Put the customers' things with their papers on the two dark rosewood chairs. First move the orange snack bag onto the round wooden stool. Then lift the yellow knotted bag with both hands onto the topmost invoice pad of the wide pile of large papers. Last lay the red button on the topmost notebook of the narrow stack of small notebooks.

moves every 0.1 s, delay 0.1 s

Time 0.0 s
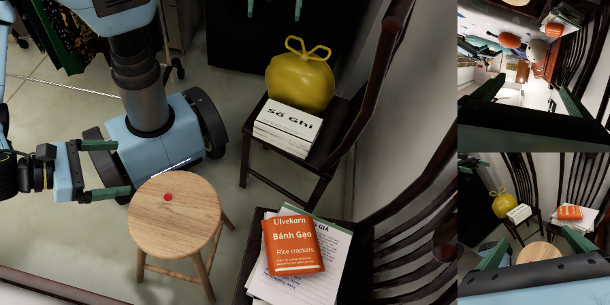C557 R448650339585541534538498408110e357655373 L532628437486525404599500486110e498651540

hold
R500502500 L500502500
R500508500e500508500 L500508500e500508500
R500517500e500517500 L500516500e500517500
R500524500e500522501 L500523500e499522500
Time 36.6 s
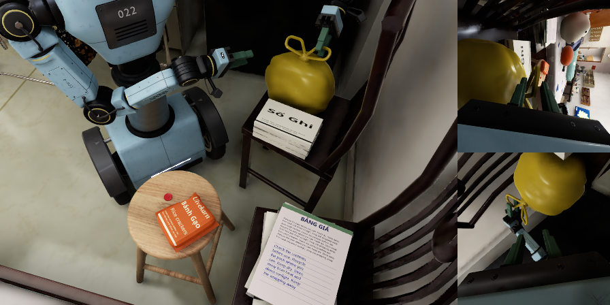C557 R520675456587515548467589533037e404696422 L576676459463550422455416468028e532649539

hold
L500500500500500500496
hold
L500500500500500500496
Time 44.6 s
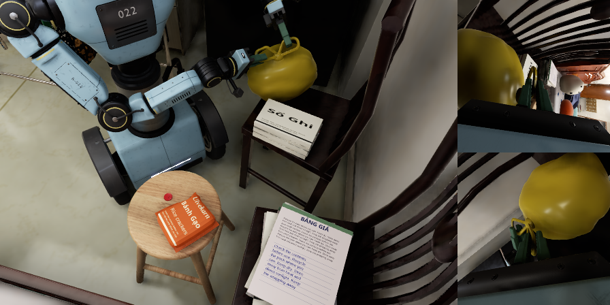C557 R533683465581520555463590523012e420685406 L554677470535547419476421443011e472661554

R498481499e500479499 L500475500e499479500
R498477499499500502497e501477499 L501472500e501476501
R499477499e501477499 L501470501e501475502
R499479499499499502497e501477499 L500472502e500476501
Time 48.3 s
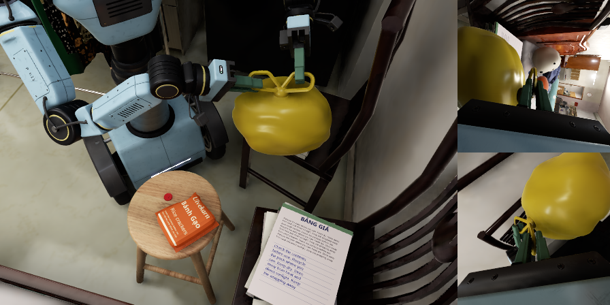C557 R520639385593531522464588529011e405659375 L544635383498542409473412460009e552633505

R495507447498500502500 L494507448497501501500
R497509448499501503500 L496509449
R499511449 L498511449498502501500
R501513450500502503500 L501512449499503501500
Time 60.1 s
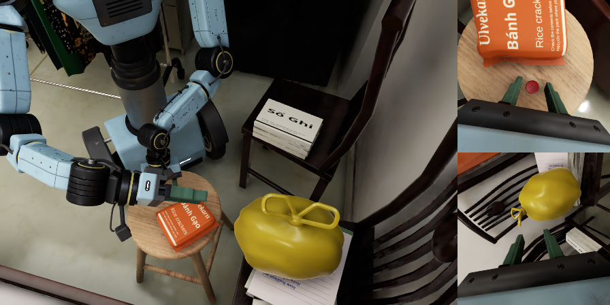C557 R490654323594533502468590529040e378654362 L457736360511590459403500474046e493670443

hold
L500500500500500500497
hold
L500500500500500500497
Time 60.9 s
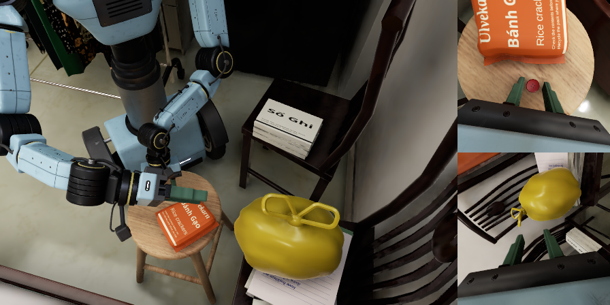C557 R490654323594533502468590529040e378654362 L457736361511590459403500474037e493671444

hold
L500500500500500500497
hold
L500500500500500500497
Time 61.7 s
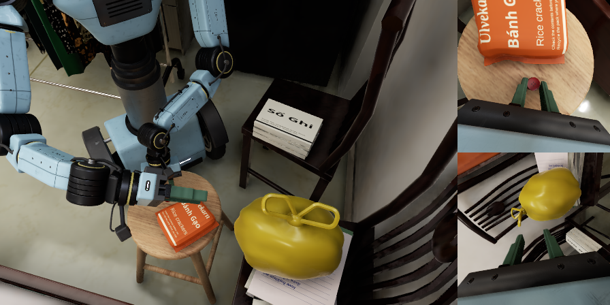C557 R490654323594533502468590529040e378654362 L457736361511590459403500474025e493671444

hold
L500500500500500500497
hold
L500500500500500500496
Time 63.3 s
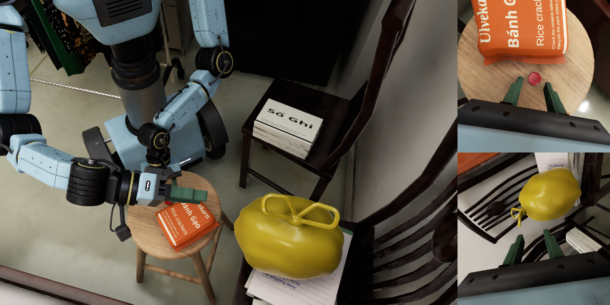C557 R490654323594533502468590529040e378654362 L457736361511590459403500474043e493671444

L501499495508500502500
L501499493512499503500
L502500493513499503500
L501501495510499503500
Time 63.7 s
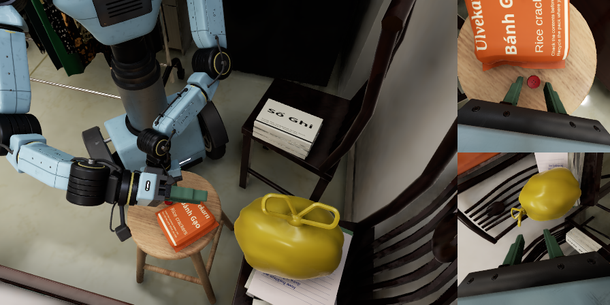C557 R490654323594533502468590529040e378654362 L457736359508595471404500473043e491668439

L500502498
L500503500
hold
hold
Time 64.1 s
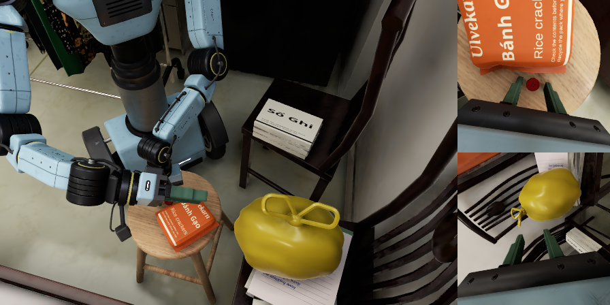C557 R490654323594533502468590529040e378654362 L457736358507597477404500472043e488665435

hold
L500501499
hold
L500500500
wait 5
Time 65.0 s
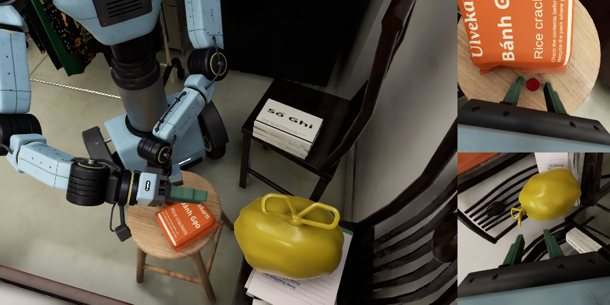C557 R490654323594533502468590529040e378654362 L457736358507597477404500472043e488665435

L500500500500500500497
hold
L500500500500500500497
hold
L500500500500500500497
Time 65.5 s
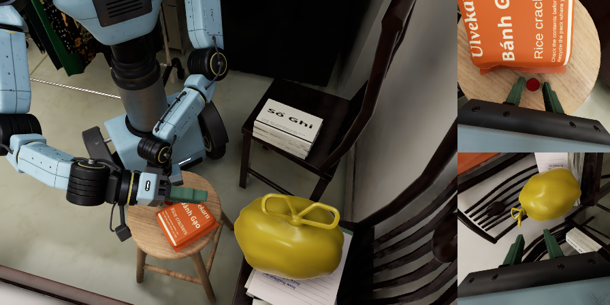C557 R490654323594533502468590529040e378654362 L457736358507597477404500472038e488665435

hold
L500500500500500500497
hold
L500500500500500500497
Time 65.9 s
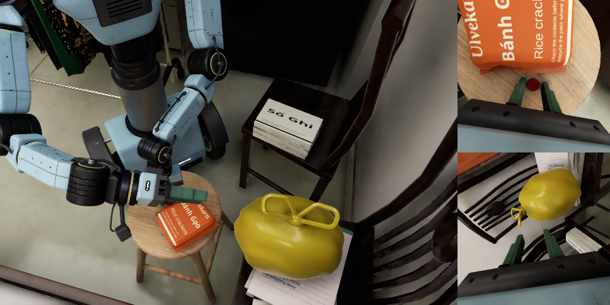C557 R490654323594533502468590529040e378654362 L457736358507597477404500472032e488665435

hold
L500500500500500500497
hold
L500501500500500500497
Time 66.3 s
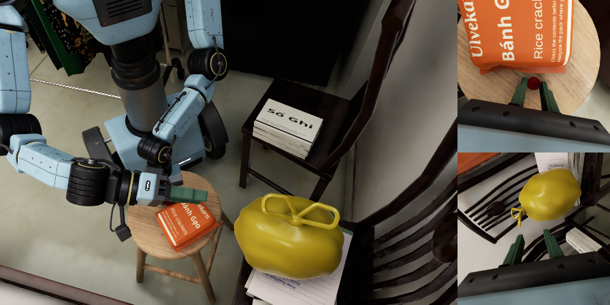C557 R490654323594533502468590529040e378654362 L457736358507597477404500472026e488665435

hold
L500502500501500500497
hold
L499502500500500500497
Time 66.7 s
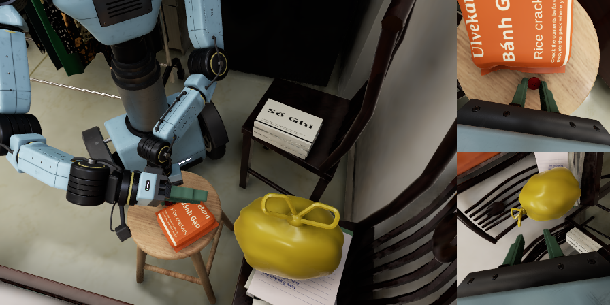C557 R490654323594533502468590529040e378654362 L457736358507597477404500472024e488665435

L499503501500500500497
hold
L499503501500500500497
L499503501
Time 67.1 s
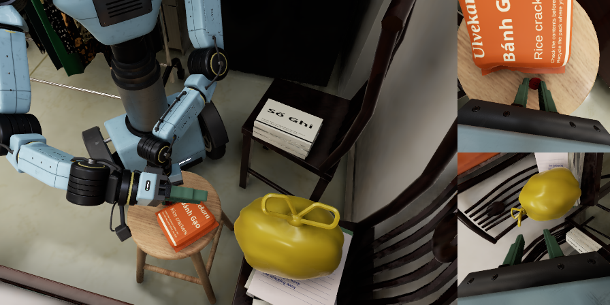C557 R490654323594533502468590529040e378654362 L457736358507597477404500472020e488665435

L499504501500500500497
hold
hold
L500500500500500500500
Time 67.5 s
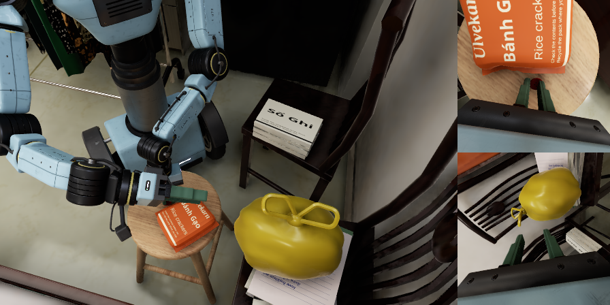C557 R490654323594533502468590529040e378654362 L458735358507597476404500472016e489665435

hold
hold
hold
hold
L500499499501499500500
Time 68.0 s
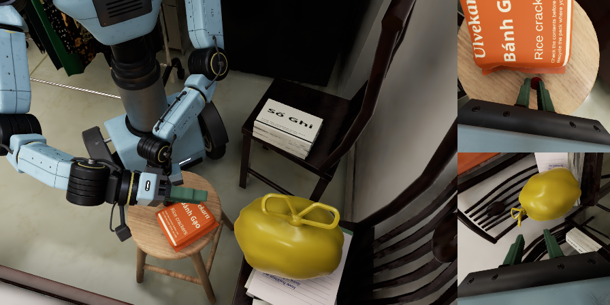C557 R490654323594533502468590529040e378654362 L458735358507597476404500472015e489665435

L499498499502498501500
Le502496495
Le507494494
L501500500500500500527e508493493
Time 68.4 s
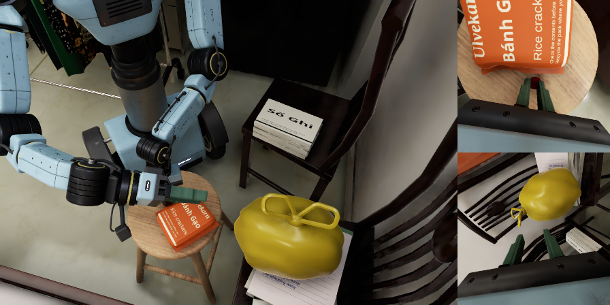C557 R490654323594533502468590529040e378654362 L457735357507597478404500470015e488664434

L499501499503497501500e500492491
L498501498507492503500
L498501497509490504500
L498501497509491504500
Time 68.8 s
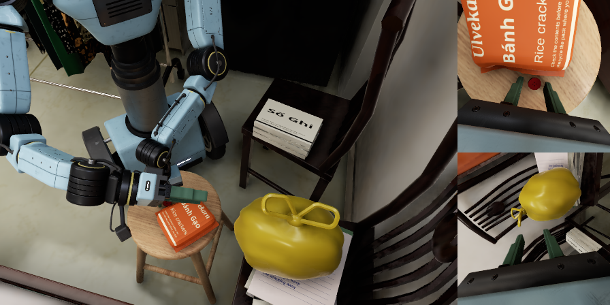C557 R490654323594533502468590529040e378654362 L457735357506599485407500463042e488661430

L498503498506494502500
L499504499502497501500
L500504500
L500503501
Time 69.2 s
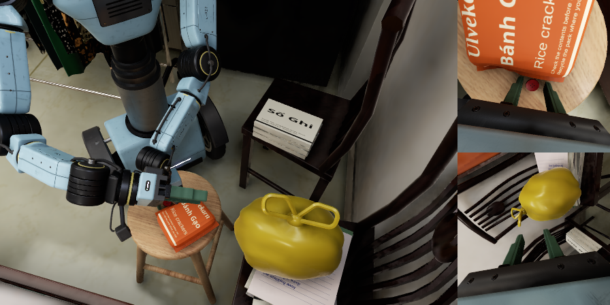C557 R490654323594533502468590529040e378654362 L457736356504600492410500456042e483658426

L500503500
hold
hold
Le502498498
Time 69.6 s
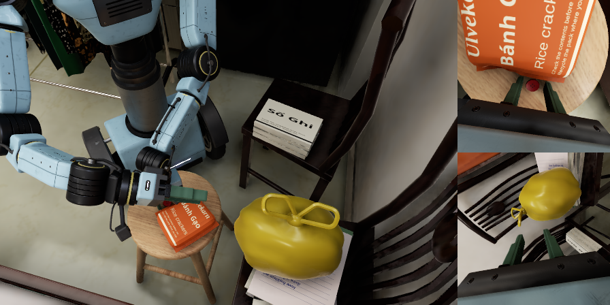C557 R490654323594533502468590529040e378654362 L457737356504600492410500456042e482657425

L499503500
Le505495496
hold
L499503501500500500500
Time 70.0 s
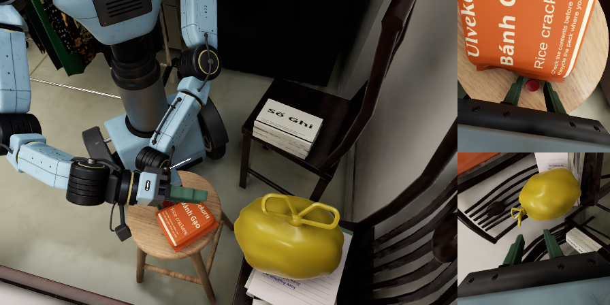C557 R490654323594533502468590529040e378654362 L457737356504600492410501456042e483656424

L499503501501500499497
L499503501501500499497
L500502501500500500497
hold
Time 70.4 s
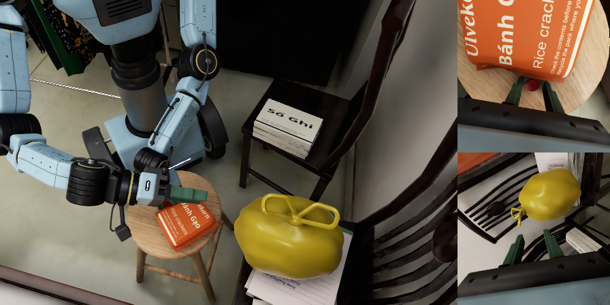C557 R490654323594533502468590529040e378654362 L456737356506600493410502456036e482655423

L501502501500500500497
hold
L501502501500500500497
hold
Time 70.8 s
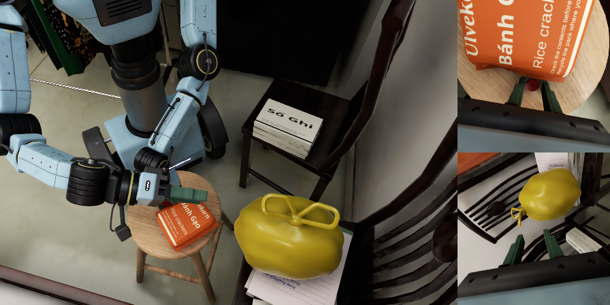C557 R490654323594533502468590529040e378654362 L457737356505600493410502456033e483655423

L501502501500500500497
hold
L500502501500500500497
hold
L500502501500500500497
hold
L500502501500501500497
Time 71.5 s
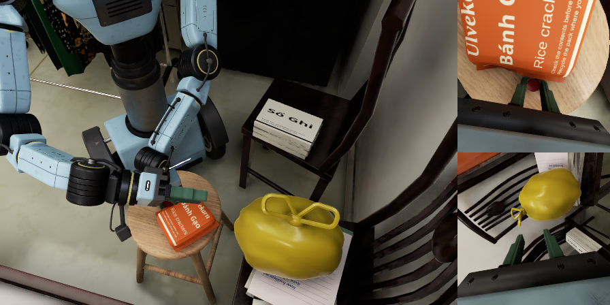C557 R490654323594533502468590529040e378654362 L457737356506600493410502456027e483655424

hold
hold
L498493503e509499499
L497482506e518500502
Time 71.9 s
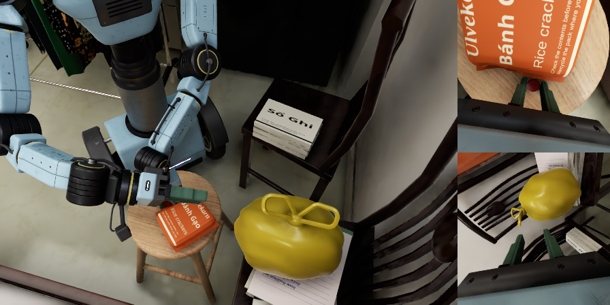C557 R490654323594533502468590529040e378654362 L457737356506600493410502457027e483655424

L499470510e528503506
L505466516498500499500e535505511
L521470521495499497500
L536477526492499496500
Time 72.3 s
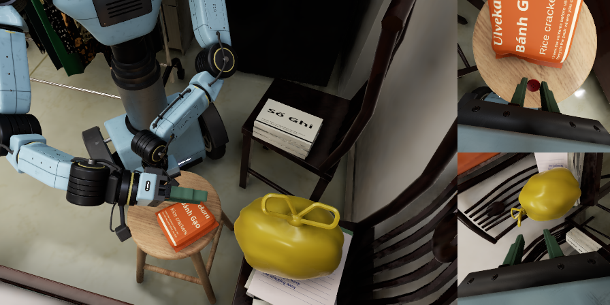C557 R490654323594533502468590529040e378654362 L457724361507599490410502456027e494656426

L544482528492499497500
L546484528494499497500
L547484527496498497500e545495531
L546485527497498498500e542491531
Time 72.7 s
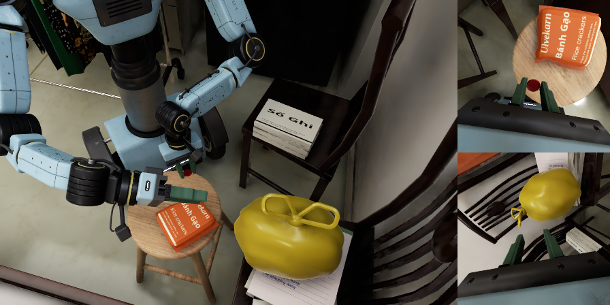C557 R490654323594533502468590529040e378654362 L476716373511597480411501455027e516658439

L546485526498498498500e539489532
L546486527499497498500e535488534
L547486527500497499500e533486535
L547487527500496499500e530484536
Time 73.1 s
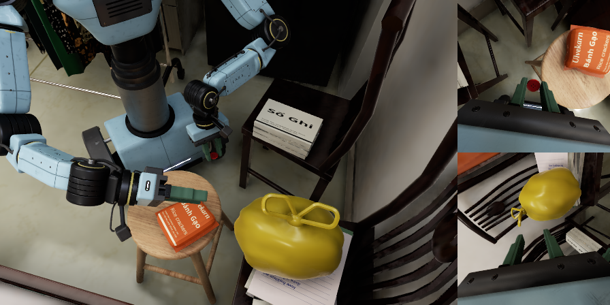C557 R490654323594533502468590529040e378654362 L496710384514596477413502451027e533654453

L547488527500496499500e527482536
L546489527501496499500e525480536
L547490527501495500500
L546491527501494500500
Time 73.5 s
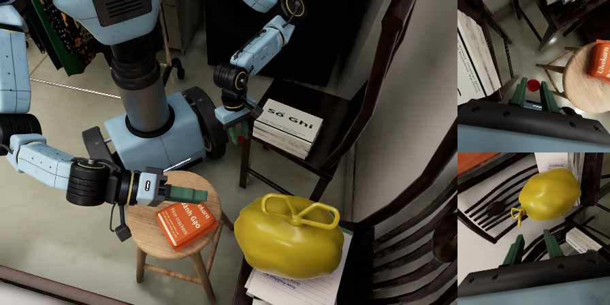C557 R490654323594533502468590529040e378654362 L516705396517596479416503446027e546646469

L547492528501494500500
L546493528501494500500
L547494529501493500500
L546495529501492500500
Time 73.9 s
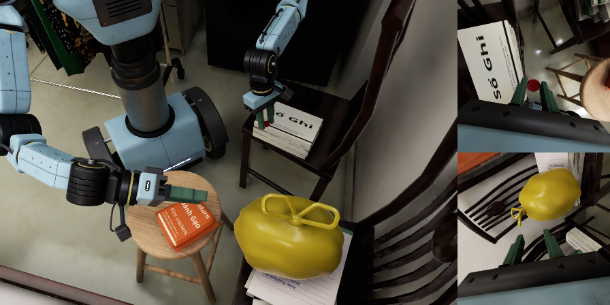C557 R490654323594533502468590529040e378654362 L536701408518597481421503439027e553637485

L545498528500491500500
L541502525499492500500
L528511515498495500500
L512521506498498500500
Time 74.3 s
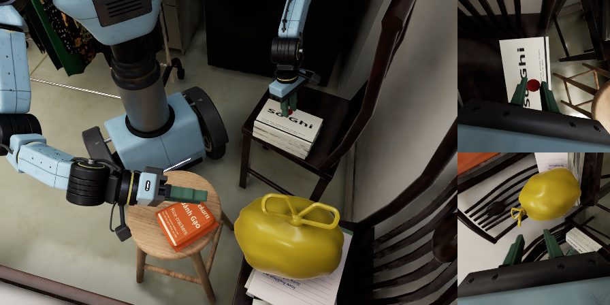C557 R490654323594533502468590529040e378654362 L555701419520597483429502429027e555628499

L503524501e499505498
L500520500
L500510499
L499504500
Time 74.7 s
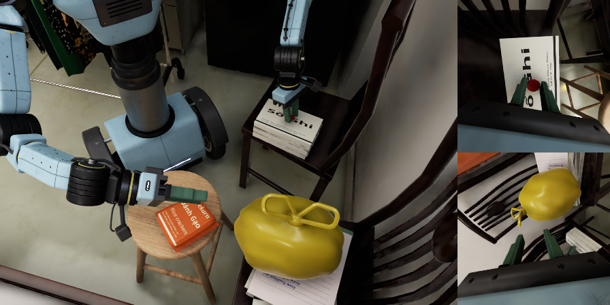C557 R490654323594533502468590529040e378654362 L556710420520596482429501429027e555629499

hold
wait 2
L500502500
L500504500
L500505500
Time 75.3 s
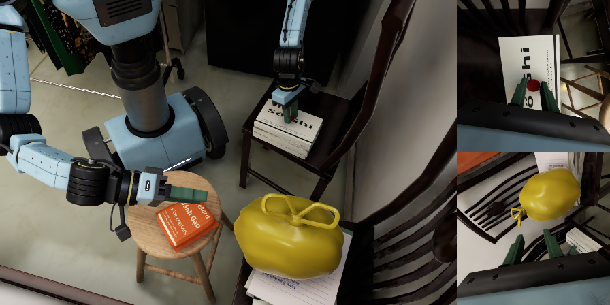C557 R490654323594533502468590529040e378654362 L556710420520596482429501429027e555630499

L500505500
L500505500
L500504500
L500500500
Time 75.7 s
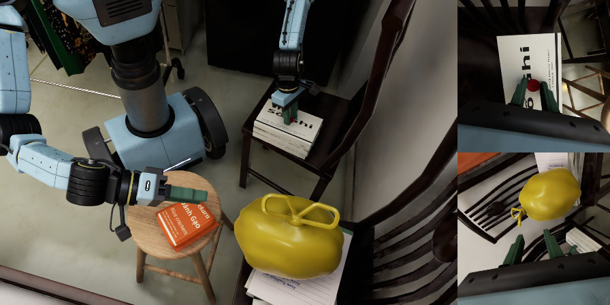C557 R490654323594533502468590529040e378654362 L556712420520596482429501429027e554631499

hold
hold
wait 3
L500500500500500500518
hold
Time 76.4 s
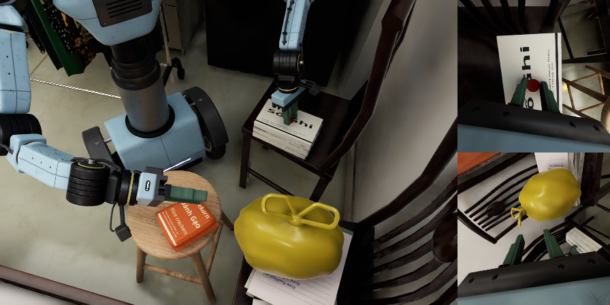C557 R490654323594533502468590529040e378654362 L556712420520596482429501429027e554631499

hold
hold
hold
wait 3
L500489500
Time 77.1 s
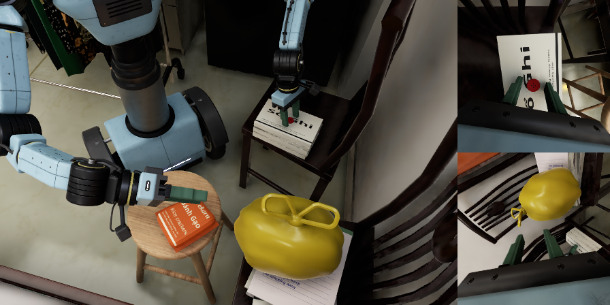C557 R490654323594533502468590529040e378654362 L556712420520596482429501429045e554631499

L500478501
L499465502
L497458503
L497454504
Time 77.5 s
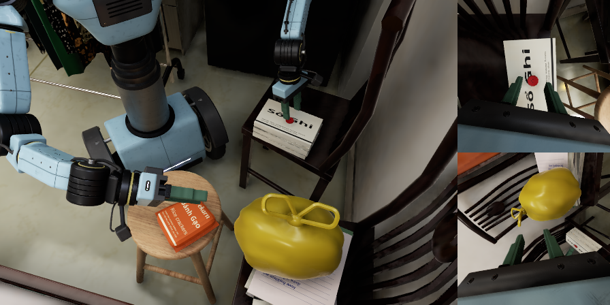C557 R490654323594533502468590529040e378654362 L556704420520596482429501429045e555627501

L496456504500501500500
L497465503
L498476501
L499489501
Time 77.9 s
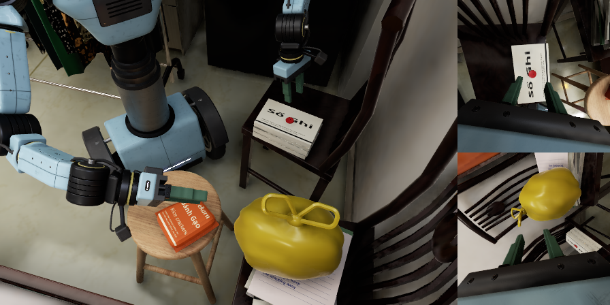C557 R490654323594533502468590529040e378654362 L554684422520596481429501430045e556619505

hold
hold
hold
hold
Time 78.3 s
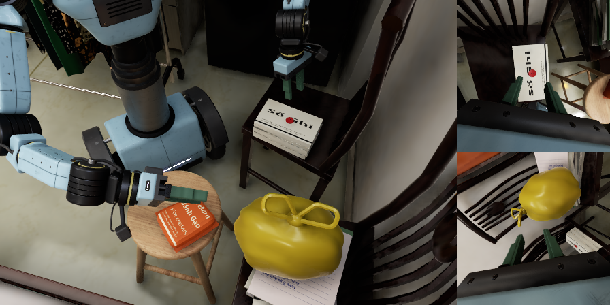C557 R490654323594533502468590529040e378654362 L554683422520596481429501430045e556618505

hold
hold
hold
hold
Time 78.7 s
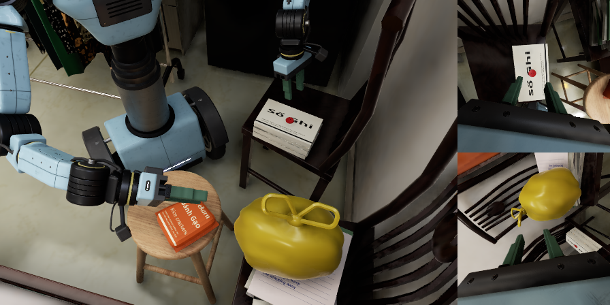C557 R490654323594533502468590529040e378654362 L554683422520596481429501430045e556618505

done
